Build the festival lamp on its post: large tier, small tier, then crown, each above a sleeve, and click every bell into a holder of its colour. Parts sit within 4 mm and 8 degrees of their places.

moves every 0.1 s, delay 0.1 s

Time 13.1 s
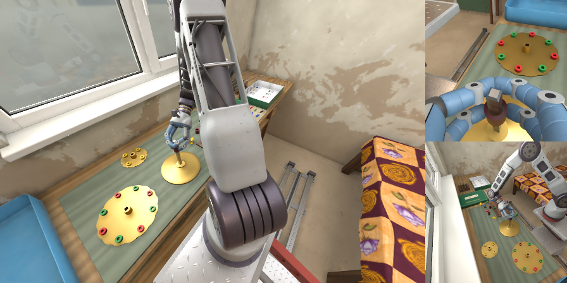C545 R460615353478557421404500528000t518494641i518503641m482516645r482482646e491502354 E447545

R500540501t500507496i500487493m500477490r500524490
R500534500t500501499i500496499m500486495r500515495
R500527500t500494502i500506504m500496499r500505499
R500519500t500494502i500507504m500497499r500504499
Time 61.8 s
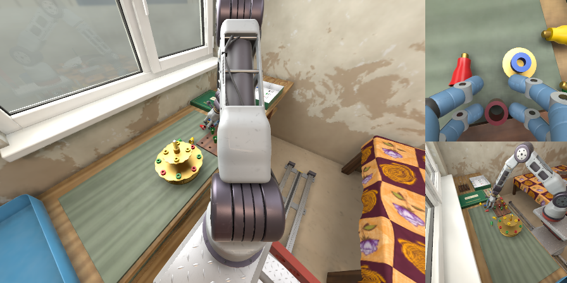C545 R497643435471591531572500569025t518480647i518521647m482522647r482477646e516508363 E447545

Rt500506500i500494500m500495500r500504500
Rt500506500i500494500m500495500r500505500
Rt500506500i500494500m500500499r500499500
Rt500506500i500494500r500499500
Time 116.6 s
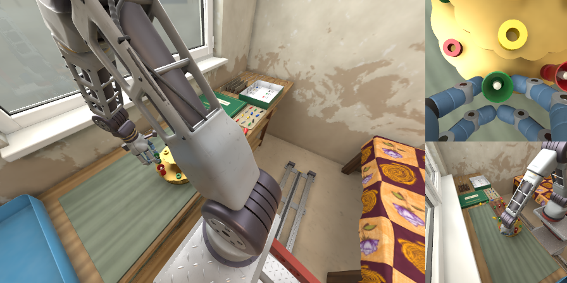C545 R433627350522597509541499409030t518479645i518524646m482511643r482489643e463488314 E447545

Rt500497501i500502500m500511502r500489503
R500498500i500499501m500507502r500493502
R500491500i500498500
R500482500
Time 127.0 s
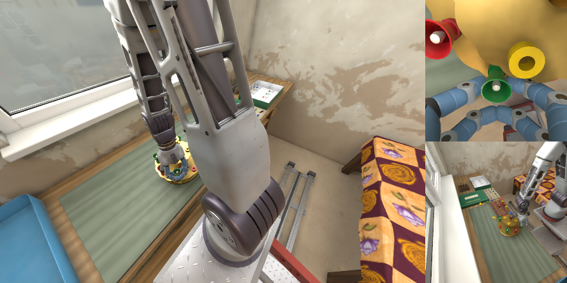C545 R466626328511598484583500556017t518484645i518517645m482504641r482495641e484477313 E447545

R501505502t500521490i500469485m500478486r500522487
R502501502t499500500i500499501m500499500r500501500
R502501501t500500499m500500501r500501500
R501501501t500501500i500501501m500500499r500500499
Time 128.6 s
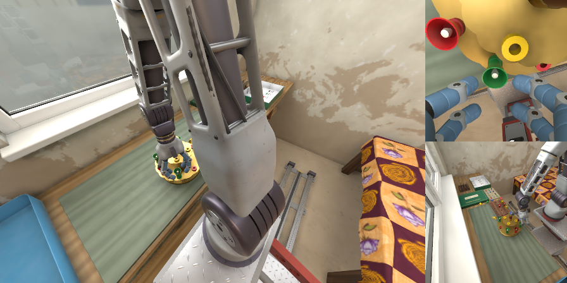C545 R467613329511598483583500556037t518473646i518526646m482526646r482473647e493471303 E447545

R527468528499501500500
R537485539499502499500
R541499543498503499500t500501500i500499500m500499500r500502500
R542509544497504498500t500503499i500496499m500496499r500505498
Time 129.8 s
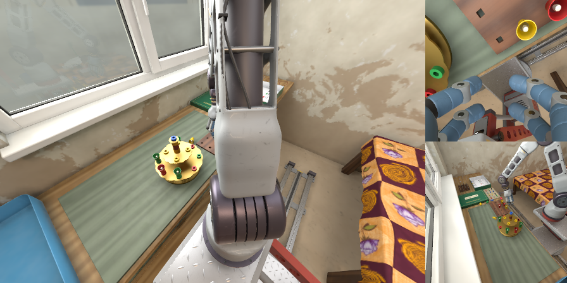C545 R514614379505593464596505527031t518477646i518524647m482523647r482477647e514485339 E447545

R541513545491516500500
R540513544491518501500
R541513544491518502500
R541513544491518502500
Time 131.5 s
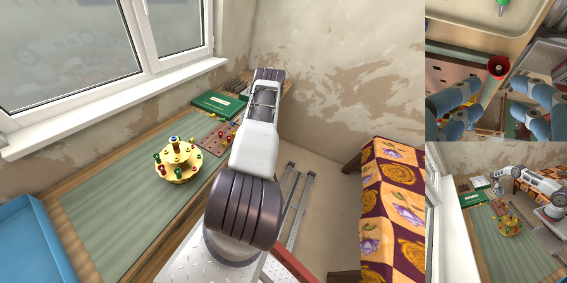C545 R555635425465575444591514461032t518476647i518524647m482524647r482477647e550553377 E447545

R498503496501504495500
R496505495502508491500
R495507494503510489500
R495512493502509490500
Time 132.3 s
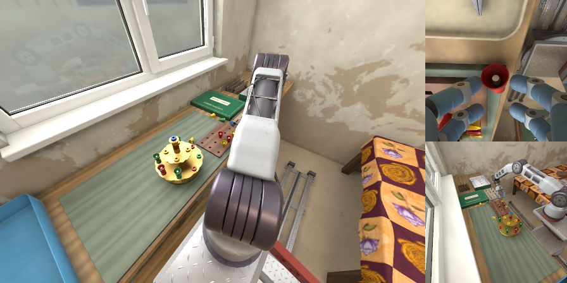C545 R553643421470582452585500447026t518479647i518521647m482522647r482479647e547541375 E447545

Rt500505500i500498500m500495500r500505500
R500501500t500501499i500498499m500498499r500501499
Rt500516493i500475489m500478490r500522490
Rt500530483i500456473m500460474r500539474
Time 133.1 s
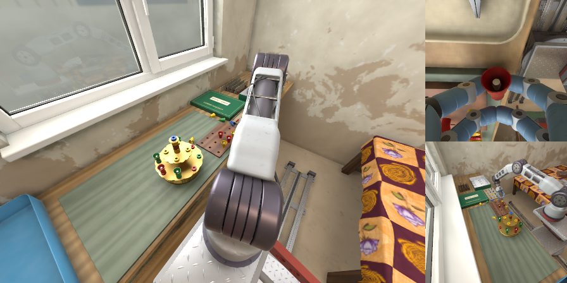C545 R553644421470583452585500447018t518484645i518518646m482505640r482496640e547541375 E447545

hold
R500498500
R501492500501498499500
R499483498503494499500
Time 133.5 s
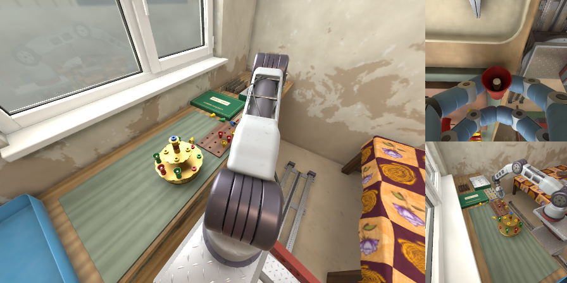C545 R553643421470583452585500448018t519484645i518518646m482505640r482496640e547540375 E447545

R491471492507486497500
R482463485512479496500
R473462478516473496500
R469467474518470498500
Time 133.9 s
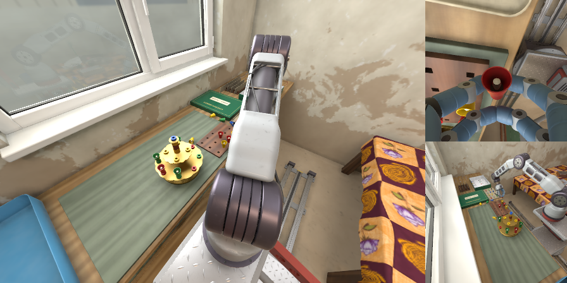C545 R550634418481588456593501463018t519484645i518518646m482505640r482496640e541525370 E447545

R466473472519468499500
R467478472519468501500
R467482472519468504500
R469483474519468507500
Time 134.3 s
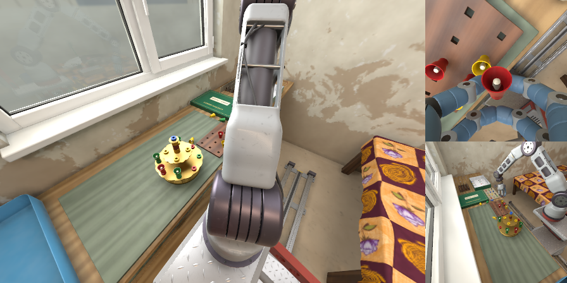C545 R537622408498597477600504507018t519484645i518518646m482505640r482496640e528498353 E447545

R470484475518467509500
R471486477517467510500
R471487478515468513500
R472488479513469514500
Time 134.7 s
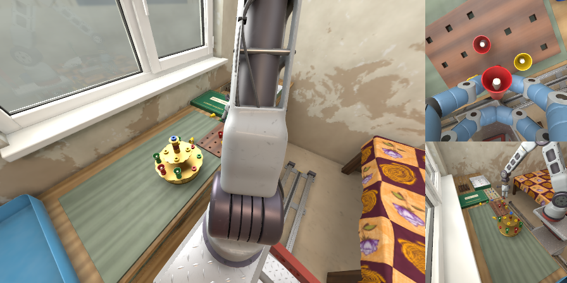C545 R523615397490599503582507557018t519484645i518518646m482505640r482496640e523481332 E447545

R472489480511469516500
R470490481510469517500
R468492481508469519500t499537476i501447459
R464493481506469520500i501447459
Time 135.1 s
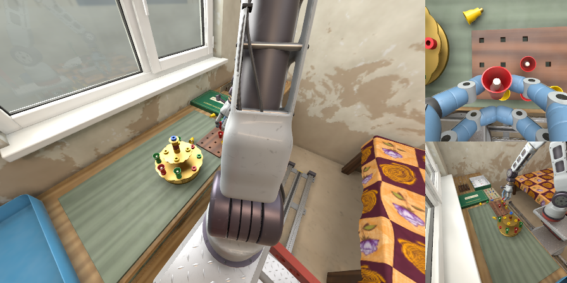C545 R510611389465593508548510587018t519484645i518518646m482505640r482496640e524477327 E447545

R461495480503469520500i501447459
R459497479501469520500i501447459
R457501478499471519500i501447459
R457505477498474517500i501447458
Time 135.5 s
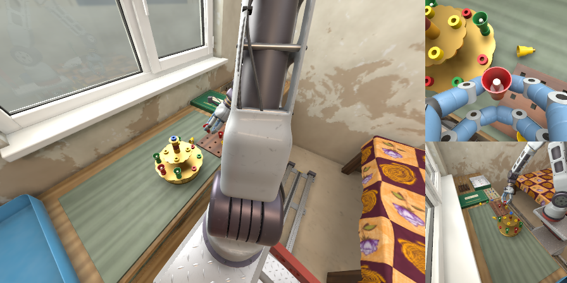C545 R494609380442581491504513599018t518484645i518518646m482505640r482496640e523481333 E447545

R465506481497481513500i501447458
R475505486498488509500i501447458
R487503493499494505500i501447458
R495502497i501447458
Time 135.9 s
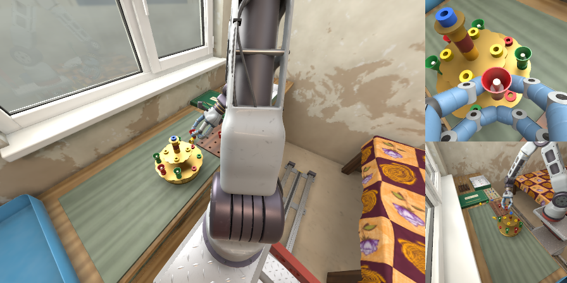C545 R480610372434570474478515596018t518484645i518518646m482505640r482496640e520486340 E447545

Ri501447458
Ri501447458
Ri501447458
R500503500500498500500i501447458
R500506501500497501500i501447458
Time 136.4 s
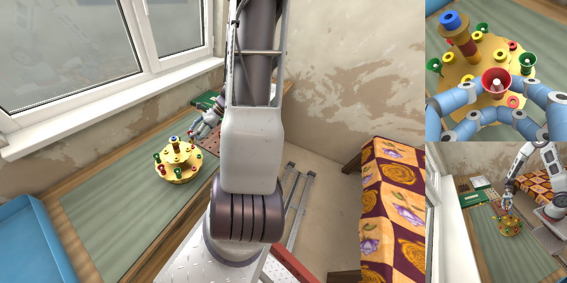C545 R480611372433569473477515596018t518484645i518518646m482505640r482496640e519486341 E447545

R499509503501495502500i501447458
R499509503501494503500i501447458
R498509504502492503500i501447458
R498509505502491504500i501447458
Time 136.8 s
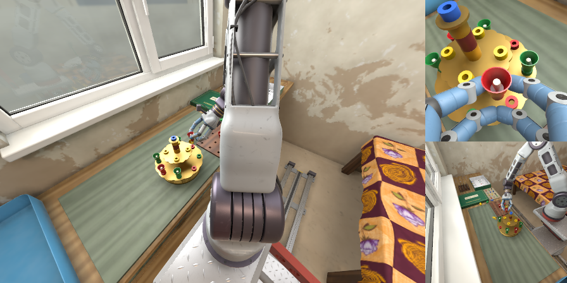C545 R480614372433568469469513594018t518484645i518518646m482505640r482496640e519490346 E447545

R498509506502489505500i501447458
R498510506502489505500i501447458
R498509506502489505500i501447458
R498509506502489505500i501447458
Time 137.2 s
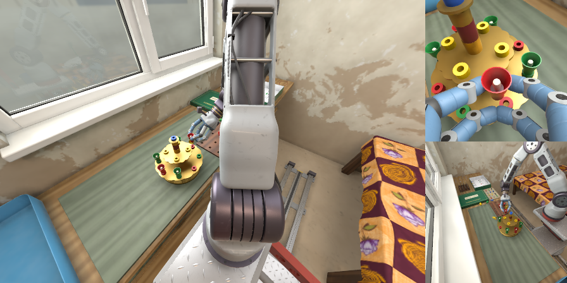C545 R479618375434564461455508589018t518484645i518518646m482505640r482496640e518496353 E447545

R498509505501491504500i501447458
R498509504501492503500i501447458
R499509503501494502500i501447458
R499509502500496502500i501447458
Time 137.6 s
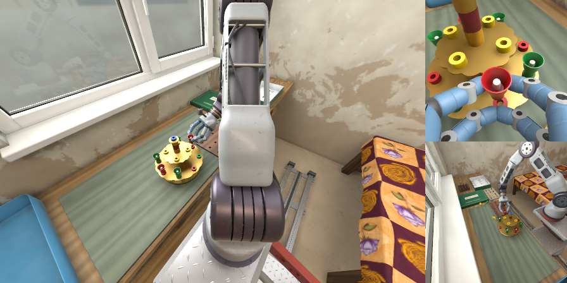C545 R478621376436562454444504583018t518484645i518518646m482505640r482496640e517501357 E447545

R500509501i501447458
R500510500i502447458
R500510500i502447458
R500509500i502447458
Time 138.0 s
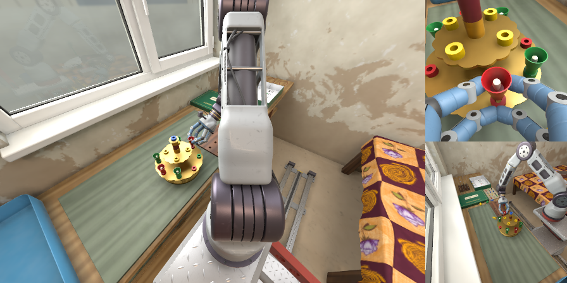C545 R478625377437561452441503581018t518484645i518518646m482505640r482496640e517505361 E447545

R500507500i502447458
R500504500i502447458
Ri502447458
Ri502447458
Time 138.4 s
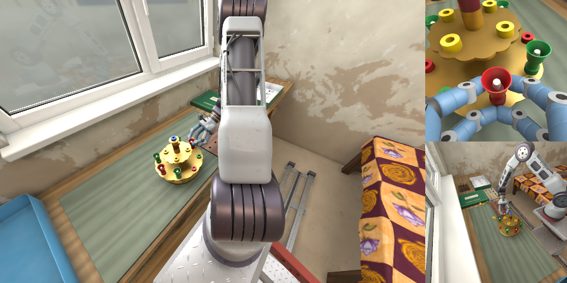C545 R478628377437561452441503581018t518484645i518518646m482505640r482496640e517507362 E447545

Rt500537477i502447458
Ri502447458
Ri502447458
R500503500i502447458
R500507500i502447458
R500509500i502447458
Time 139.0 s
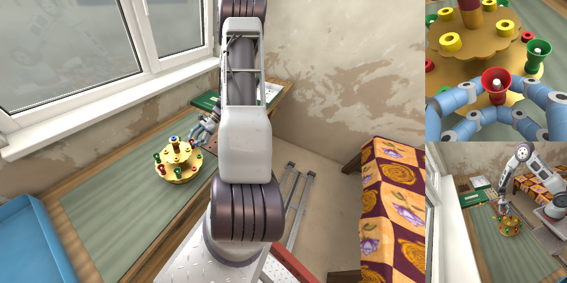C545 R478628377437561452441503581018t518484645i518518646m482505640r482496640e517507362 E447545

R500509500i502447458
R500509500i502447458
R499509500i502448458
R499508500t500538475i500448460
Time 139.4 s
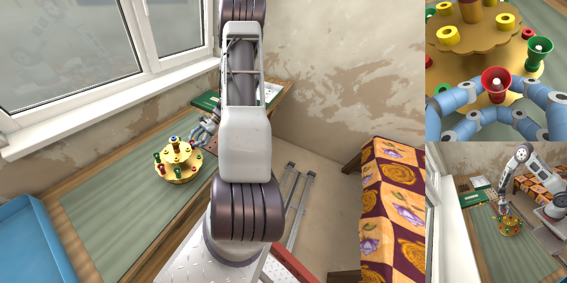C545 R478630377436560452441503581018t519484645i518518645m482505640r482496640e517509364 E447545

hold
hold
R500503501t499525487i500464480m500475484r500525484
R501500502t499504498i500493498m500495498r500505498
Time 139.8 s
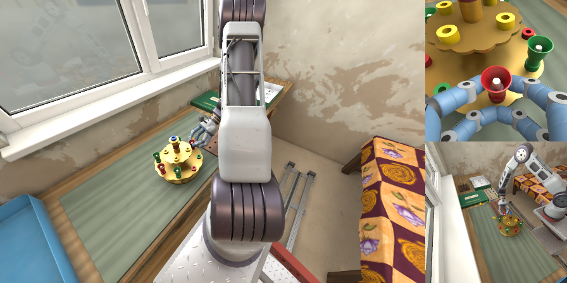C545 R478630377436560451441503581018t520484645i518518645m482505641r482496640e517509364 E447545

R501500502t499500500i500500501m500499500r500501500
Rt500500499i500501500m500500499r500500499
R500501501t500501499m500500499r500500499
Rt500501499i500501499m500500499r500500499
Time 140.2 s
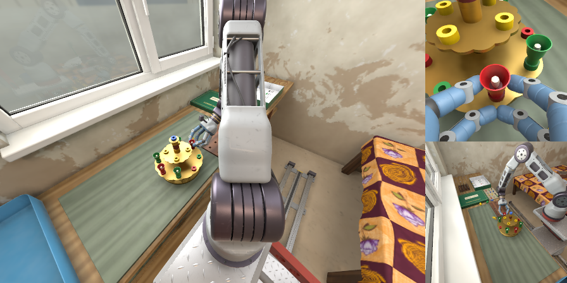C545 R479630377437561452441503581023t519481645i518519646m482507642r482493641e518508363 E447545

Rt500498500i500503500m500503500r500497500
Rt500497500i500504500m500502500
Ri500503500r500498500
R501499500i500501500m500508502r500492502
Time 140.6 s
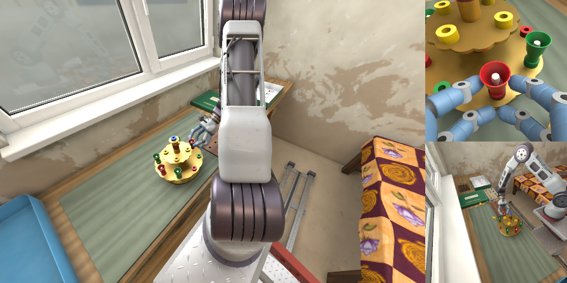C545 R478630377437561452441503581028t519479645i518522646m482509641r482491641e517508363 E447545

R506495504501499500500t500499501m500511504r500489504
R512490510502497498500t499498501i500502500m500513504r500487504
R520485519506489493500t499495501i500504500m500512503r500488503
R527484527511480488500i500504501m500509502r500491502
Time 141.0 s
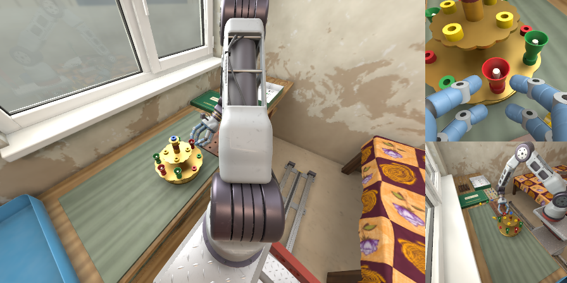C545 R482627380440563451439502579031t519477646i518524646m482520645r482480645e518507362 E447545

R530488532516473485500
R529495533520470485500
R526500531523469487500i500501500
R525503529524468488500m500501500
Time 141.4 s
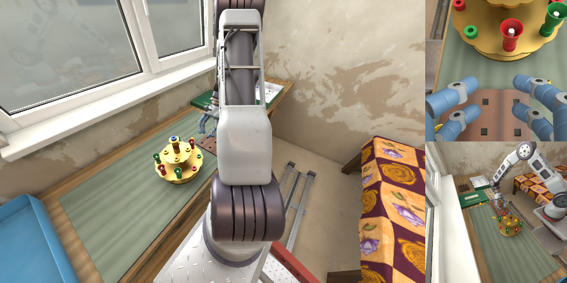C545 R496624394476586455412500547038t518473646i518527647m482527646r482473646e513502358 E447545

R524506528525468491500
R524508527526468493500
R526510526525470496500
R525510524523474499500
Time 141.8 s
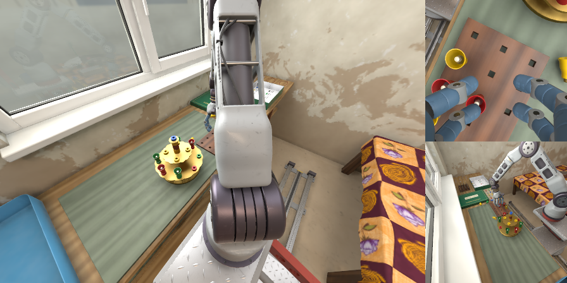C545 R506627407499598483400500505039t518473646i518528647m482527647r482473646e511497353 E447545

R521509519517481500500
R515507512511487500500
R508505506
R504502502502498500500
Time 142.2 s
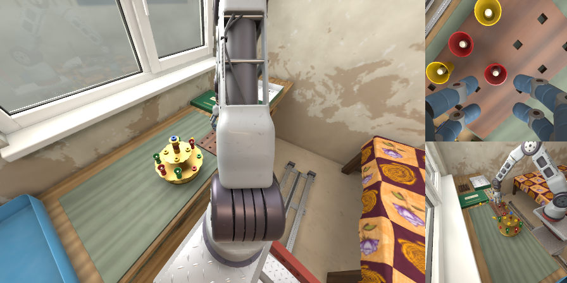C545 R513630413500600500401500485039t518473646i518528647m482527647r482473646e514496352 E447545

R500500501
hold
hold
hold
R499505498
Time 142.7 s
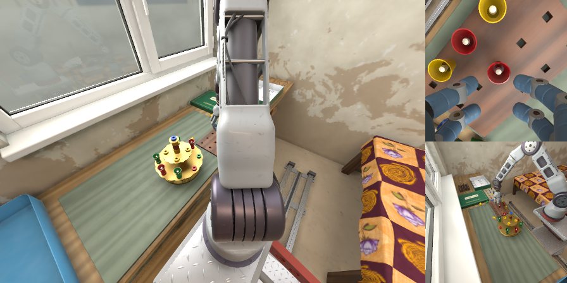C545 R513630413500600500401500485039t518473646i518528647m482527647r482473646e514495352 E447545

R498510497
R497517497499500501500
R498521499t500501500i500498500m500498500r500501500
R500520500t500505500i500495500m500495500r500505500
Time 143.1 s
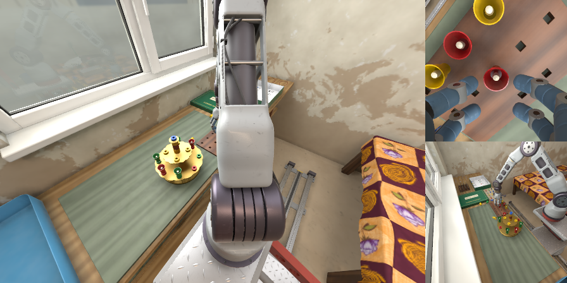C545 R512636412499600499401499485039t518473646i518527647m482527647r482473646e514499355 E447545

R500513500t500508500i500491500m500492500r500508500
R500506500t500510500i500489500m500489500r500511500
Rt500504499i500493498m500493498r500506498
Rt500517493i500475489m500475489r500524489
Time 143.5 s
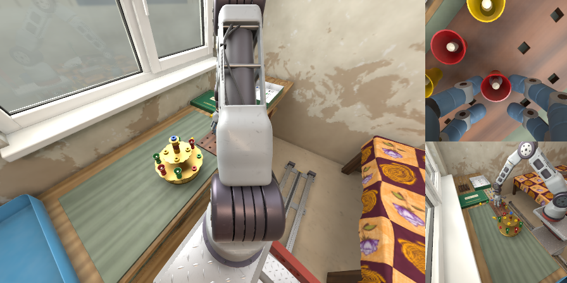C545 R512640412499600499401499485023t518481647i518519647m482519647r482481646e514501357 E447545

Rt500530483i500458473m500460474r500540474
Rt500539475i500450461m500454464r500546464
Ri500451462m500464471r500536472
Rt500538476i500450462
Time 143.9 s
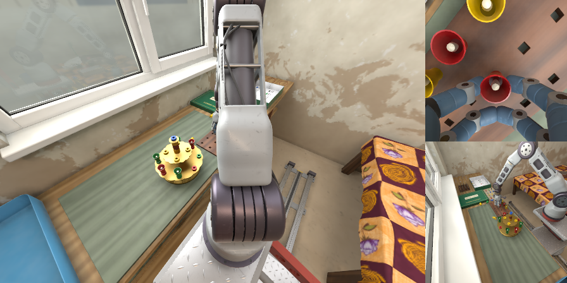C545 R512640412499600499401499485018t518483645i518517645m482505640r482496639e514501357 E447545

Rm500464472r500536473
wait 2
R500491500
R496482500
R482473499500498500500
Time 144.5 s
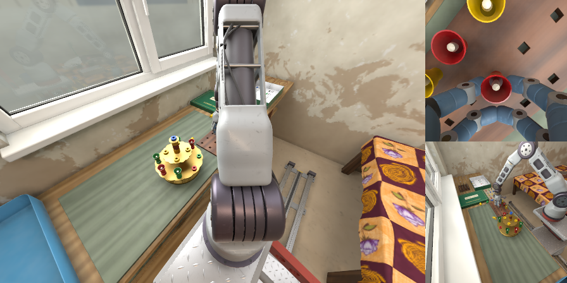C545 R512638412499600500401499485018t518483645i518517645m482505641r482496640e514499355 E447545

R465469498500495500500
R451468496500493500500
R443471496500492500500
R439475496500491500500
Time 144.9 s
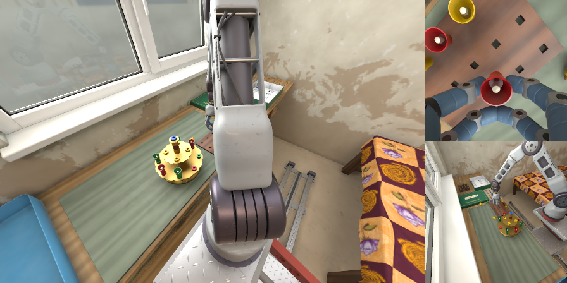C545 R500627411499600500402499479017t518484645i518517645m482505641r482496640e508494349 E447545

R438477495500491500500
R437479492500490500500
R437481488500490500500
R439483481500490500500
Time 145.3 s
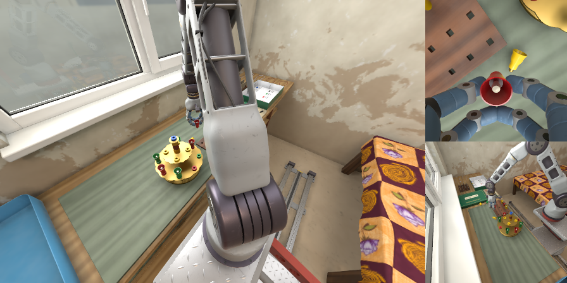C545 R471616408500600500406500465017t518484645i518517645m482505641r482496640e493490341 E447545

R443485474500490501500
R448489464500490501500
R454494456500491500500
R464499450500492500500
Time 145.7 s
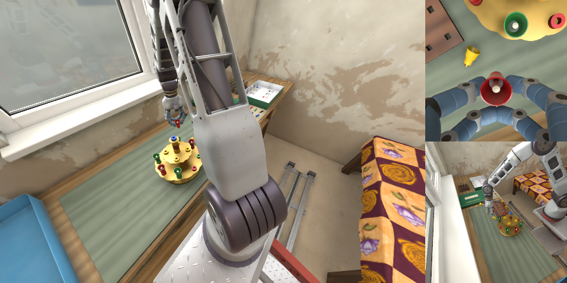C545 R449611396500600500412500452017t518484645i518517645m482505641r482496640e484486332 E447545

R475503450499493500500
R486504460
R492504473500498501500
R497502487500499501500
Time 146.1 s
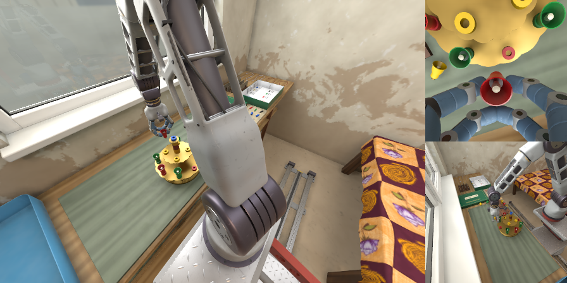C545 R440612379501600500416501446017t518484645i518517645m482505641r482496640e481483325 E447545

hold
hold
hold
R500508497
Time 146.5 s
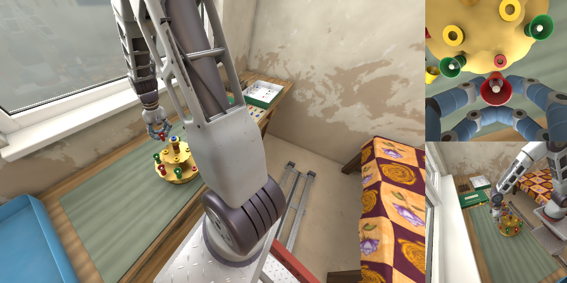C545 R439612375500600500417500445017t518484645i518517645m482505641r482496640e481483323 E447545

R499516494
R499520492
R499517494
R500514496
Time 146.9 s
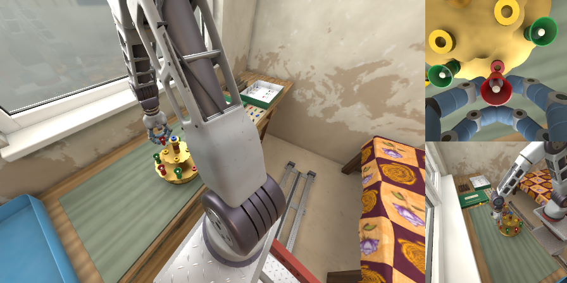C545 R439619373500600500417500445017t518484645i518517645m482505641r482496640e478485325 E447545

R500512499
R500510500
R500509500
R500508500
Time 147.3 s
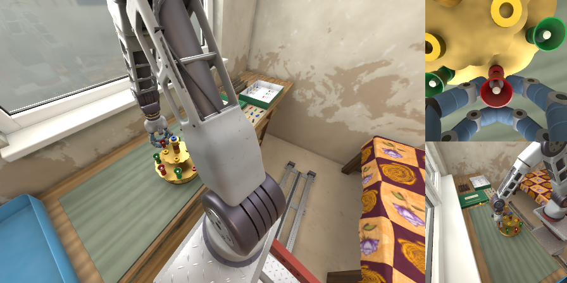C545 R439623372500600500417500445016t518485644i518517645m482505641r482496640e476487327 E447545

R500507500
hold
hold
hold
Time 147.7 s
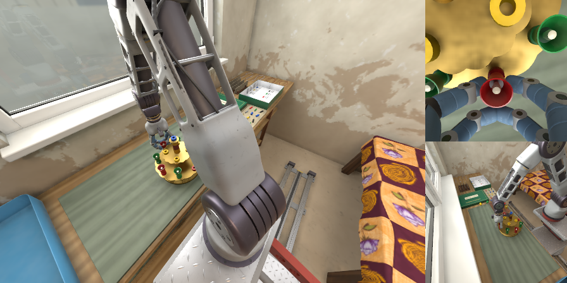C545 R439625372500600500417500445016t518485644i518517645m482505641r482496640e475488328 E447545

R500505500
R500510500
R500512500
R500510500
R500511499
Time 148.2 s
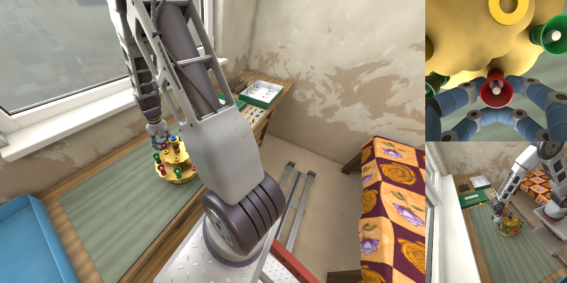C545 R439628373500600500417500445016t518485644i518516644m482505641r482496640e474489329 E447545

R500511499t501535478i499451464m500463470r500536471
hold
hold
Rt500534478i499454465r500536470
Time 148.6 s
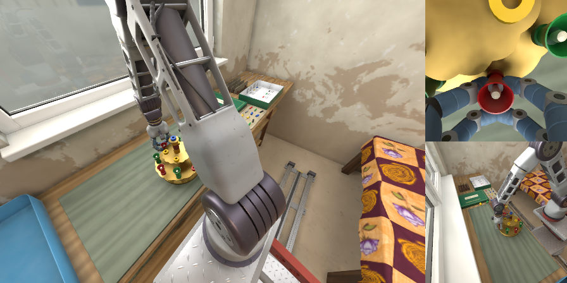C545 R439630373500600500417500445010t518487643i518513643m482505641r482496640e473490330 E447545

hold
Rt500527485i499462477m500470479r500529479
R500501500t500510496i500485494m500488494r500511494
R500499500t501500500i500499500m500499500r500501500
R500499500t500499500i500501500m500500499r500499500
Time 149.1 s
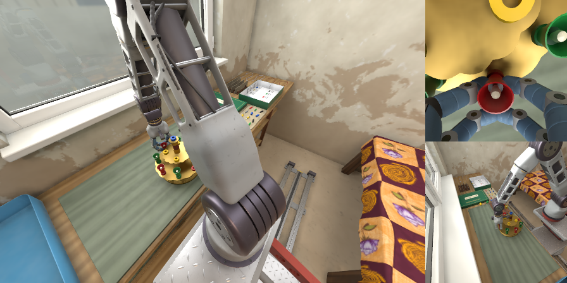C545 R439630373500600500417500445011t518486644i518513644m482505641r482495641e473490330 E447545

Rm500500499
Rt500500499m500500499r500500499
Rt500498499i500502500m500502500r500499500
Rt500492500i500508501m500510502r500490502
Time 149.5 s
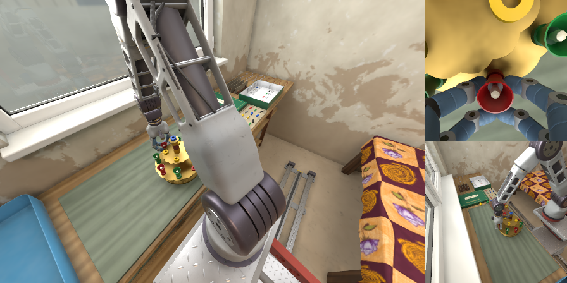C545 R439630373500600500417500445016t518483644i518515644m482508641r482493641e473490330 E447545

Rt500485502i500515502m500517504r500482504
Rt500488502i500513502m500518504r500481504
Rt500493502m500514503r500485503
Rt500499501i500503501
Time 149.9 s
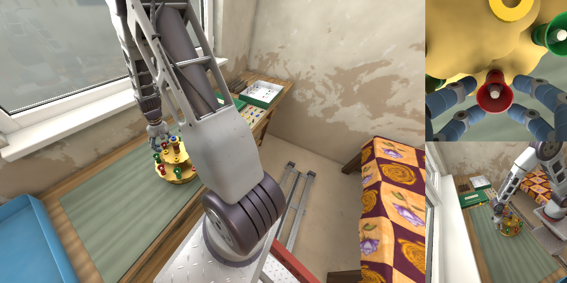C545 R439630373500600500417500445043t518470646i518529646m482525645r482475645e474490330 E447545

Rm500504501r500495501
hold
hold
R500495500m500501500
R500489500
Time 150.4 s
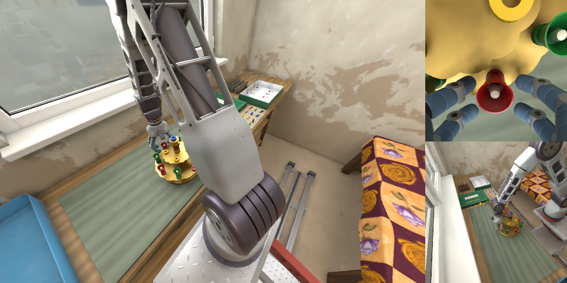C545 R439629373500600500417500445043t518470646i518530647m482529646r482470646e474490330 E447545

R500480500
R500476500
R500477500
R500485500
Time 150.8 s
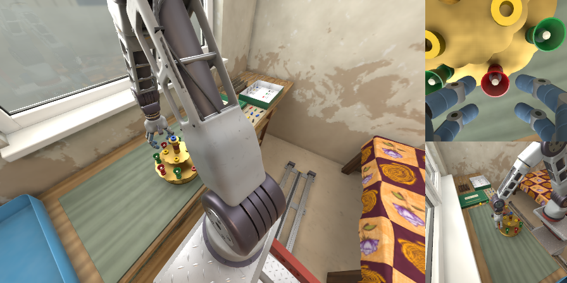C545 R439620373500600500417500445043t518470646i518530647m482530646r482470646e477485325 E447545

R500492500
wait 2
Rt500501500i500498500m500499500r500501500
Rt500505500i500495500m500495500r500504500
hold
